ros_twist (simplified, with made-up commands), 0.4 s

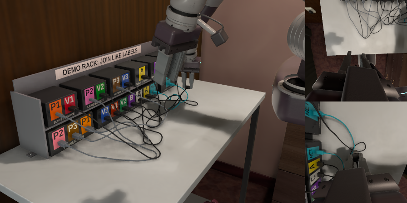R 524 -219 94, 6 -23 -97, -96 -29 1, 19. L 349 293 294, 29 -7 -95, -21 -98 1, 30. Base. Camera 42 852 490, 48 -79 -38, -85 -52 1

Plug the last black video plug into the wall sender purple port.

right_twist: {linear: {x: 0.079, y: -0.019, z: 0.068}, angular: {x: 0.02, y: -0.01, z: 1.10}}
right_gripper: {position: 0.000}
left_twist: {linear: {x: 0.000, y: 0.000, z: 0.000}, angular: {x: 0.00, y: 0.00, z: 0.00}}
left_gripper: {position: 0.030}
cmd_vel: {linear: {x: 0.000, y: 0.000}, angular: {z: 0.000}}
